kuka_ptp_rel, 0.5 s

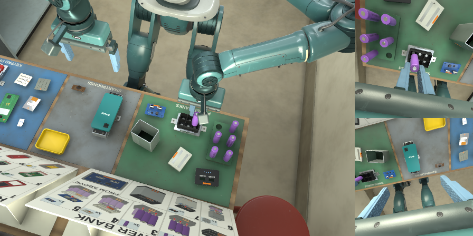R joints 97 31 -78 107 -79 103 -103, 406 -94 251, 0 0 -100, 0 -100 0, 110. L joints 103 47 -113 117 -88 73 -112, 396 180 102, 0 -1 -100, -1 -100 1, 17. Torso joints 358. Base. Camera 775 196 815, -44 -8 -90, -26 97 4

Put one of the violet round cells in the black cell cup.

R: PTP_REL {A1 -0.01, A2 -0.02, A3 -0.02, A4 -0.07, A5 -0.01, A6 0.00, A7 -0.04}
L: PTP_REL {A1 -0.47, A2 0.10, A3 -0.19, A4 -0.61, A5 -0.34, A6 -0.30, A7 -0.61}
L: GRIP(9.4)
